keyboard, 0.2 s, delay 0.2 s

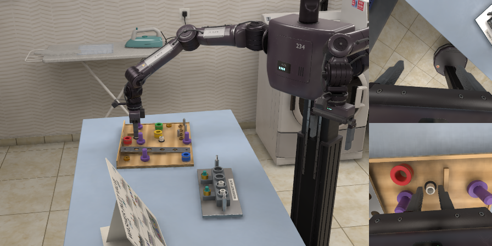R -240 965 2010, 0 100 0, -8 0 100, 31. L 430 664 1317, 0 100 0, -67 0 74, 110. Base. Camera 1861, -1 42 91, 100 2 0

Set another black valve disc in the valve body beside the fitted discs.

R> x19
